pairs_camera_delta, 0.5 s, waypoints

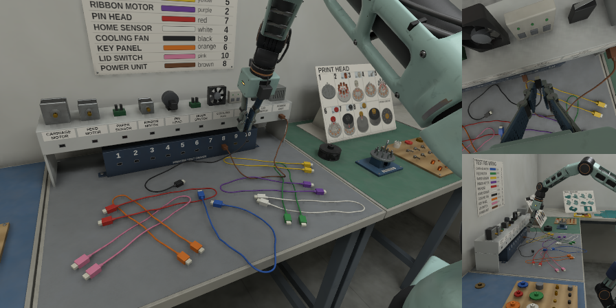R 44 -94 860, -20 69 69, 89 -16 43, 15. Base. Camera 1263, 6 -87 -49

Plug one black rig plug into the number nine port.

position x=-7 y=+54 z=+35 rotation rx=+0.3 ry=+0.1 rz=-0.1 grip=-15 | base forward=+0 left=+0 turn_left=+0.0
